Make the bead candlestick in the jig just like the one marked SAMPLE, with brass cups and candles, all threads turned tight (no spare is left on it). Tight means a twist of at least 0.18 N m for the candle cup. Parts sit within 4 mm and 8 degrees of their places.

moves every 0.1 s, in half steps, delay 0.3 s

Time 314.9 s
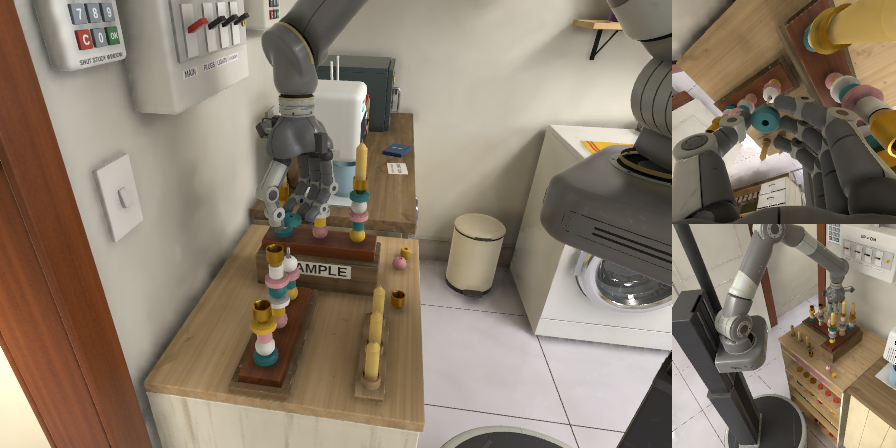C529 R485590426502600492569505573035t500445676i530496667m500503672r470497667e552458396

R500508500
R499520498
R494532494501500497500
R493536490
R496534493501500497500
R499528498
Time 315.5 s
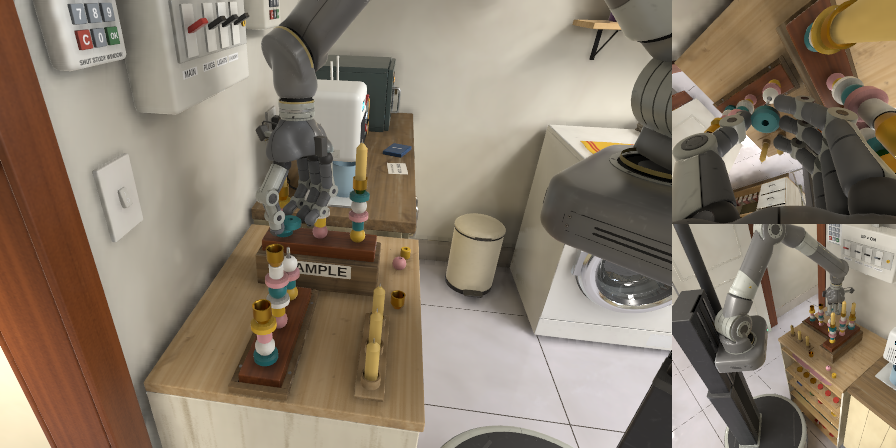C529 R485593426502600492569504573035t500445676i530496667m500503672r470497667e549461396

R500522500
R500518500
R500518500
R500518500
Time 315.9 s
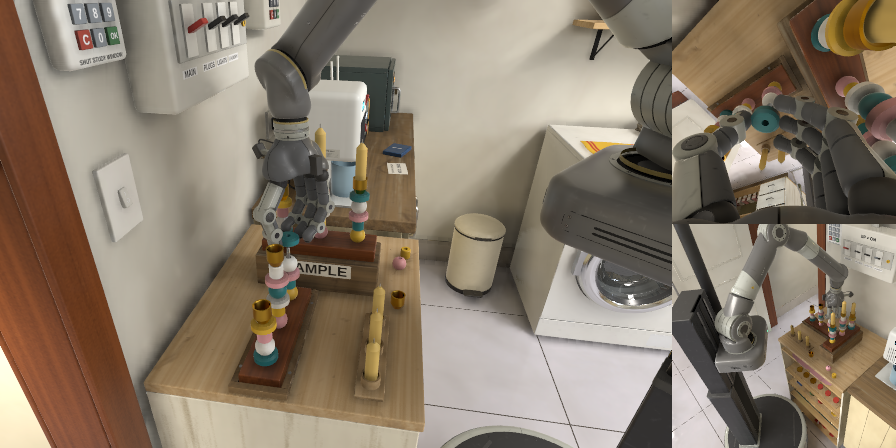C529 R484601425504600492569503573035t500445676i530496667m500503672r470497667e546465396

R500518500
R500518500
R500514500
hold
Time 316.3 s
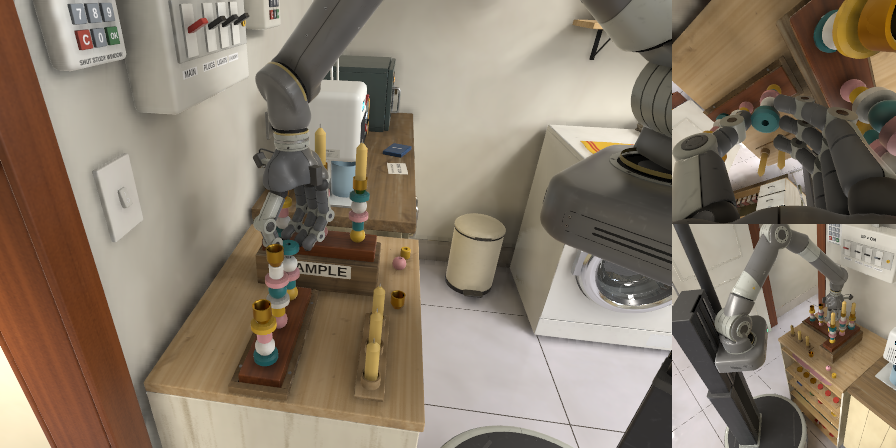C529 R484604425504600492569503573035t500445676i530496667m500503672r470497667e544467397

hold
R502500499
hold
R500500500
